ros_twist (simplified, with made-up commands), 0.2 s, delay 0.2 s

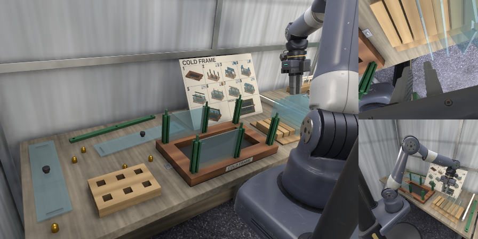R 357 -309 193, -30 3 -95, -8 -100 -1, 20. Base. Camera -154 569 504, 74 -49 -46, -53 -85 6

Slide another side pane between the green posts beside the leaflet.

twist: {linear: {x: 0.000, y: -0.016, z: -0.033}, angular: {x: 0.00, y: 0.00, z: 0.00}}
gripper: {position: 0.020}
cmd_vel: {linear: {x: 0.000, y: 0.000}, angular: {z: 0.00}}
